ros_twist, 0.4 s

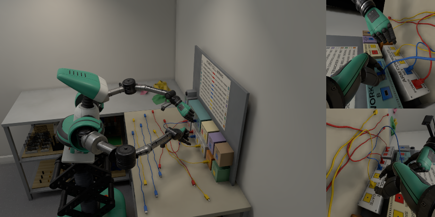R 662 -150 92, 71 -1 -70, 1 100 0, 18, tips 15 24 124, 15 70 125, 7 44 74, -10 40 66, -21 39 59. L 721 -24 167, 69 -3 -73, 0 100 -4, 1, tips 14 -36 124, 16 -59 126, 7 -45 63, -10 -43 56, -22 -42 51. Base. Camera 247 -1470 1091, 17 86 -48, 98 -19 -1

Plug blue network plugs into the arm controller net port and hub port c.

right_twist: {linear: {x: 0.000, y: 0.000, z: 0.000}, angular: {x: 0.00, y: 0.00, z: 0.00}}
right_gripper: {position: 0.018}
right_thumb: {thumb_x: 0.000, thumb_y: 0.000, thumb_z: 0.000}
right_index: {index_x: 0.000, index_y: 0.000, index_z: 0.000}
right_middle: {middle_x: 0.000, middle_y: 0.000, middle_z: 0.000}
right_ring: {ring_x: 0.000, ring_y: 0.000, ring_z: 0.000}
right_little: {little_x: 0.000, little_y: 0.000, little_z: 0.000}
left_twist: {linear: {x: 0.012, y: 0.001, z: -0.002}, angular: {x: 0.00, y: 0.00, z: 0.00}}
left_gripper: {position: 0.000}
left_thumb: {thumb_x: -0.015, thumb_y: 0.088, thumb_z: 0.043}
left_index: {index_x: -0.017, index_y: -0.093, index_z: 0.048}
left_middle: {middle_x: 0.000, middle_y: 0.000, middle_z: 0.000}
left_ring: {ring_x: 0.000, ring_y: 0.000, ring_z: 0.000}
left_little: {little_x: 0.000, little_y: 0.000, little_z: 0.000}
cmd_vel: {linear: {x: -0.001, y: 0.000}, angular: {z: -0.001}}
